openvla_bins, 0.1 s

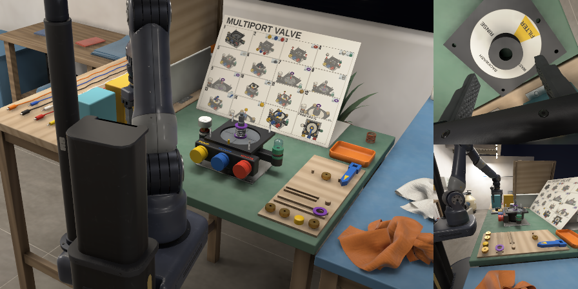R -230 -68 1695, -4 88 48, -75 29 -60, 72. Base. Camera 870, 4 -88 -48

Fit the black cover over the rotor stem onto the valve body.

128 132 130 128 128 128 155 128 128 128
